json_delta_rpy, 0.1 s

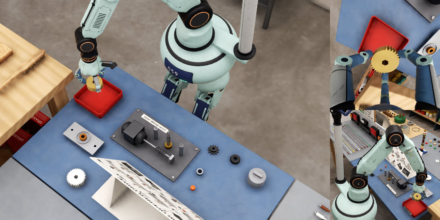R 345 -212 137, 1 1 -100, 100 1 1, 64, tips 0 -40 146, 35 20 146, -35 20 146. Base. Camera 1095 720 1711, -43 -33 -84, -60 80 0

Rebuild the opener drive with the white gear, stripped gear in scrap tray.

{"arm": {"position": {"x": 0.1, "y": -1.6, "z": -11.7}, "grip": 0.35}}
